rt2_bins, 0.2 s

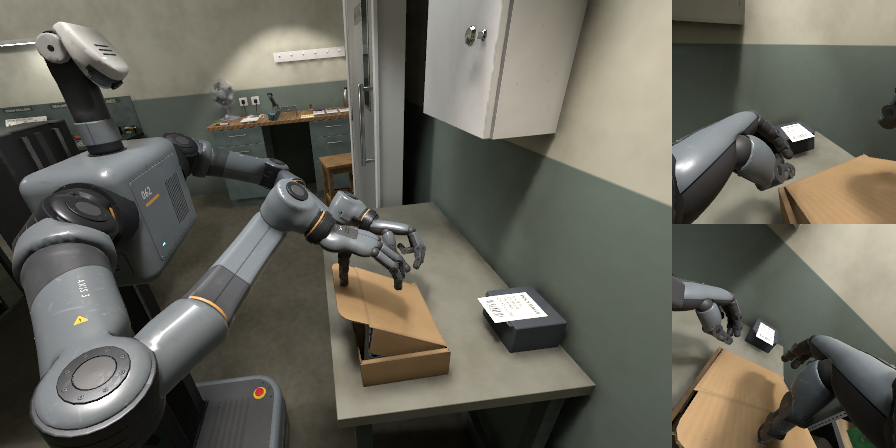R 549 -171 199, 19 -5 -98, 95 -24 20, 93, tips 17 -8 123, 29 101 125, 6 101 124, -17 101 121. L 664 -69 140, 21 -61 -77, -95 5 -30, 6, tips 17 -36 123, 24 -58 124, 6 -58 125, -13 -40 66. Base. Camera 469 -660 589, 4 88 -47, 99 -9 -8

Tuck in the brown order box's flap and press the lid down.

0 128 128 128 128 128 128 7 128 128 128 128 128 128 128 128 128 128 128 128 142 107 118 143 130 104 240 128 128 128 128 128 128 128 128 128 128 128 128 128 128 128
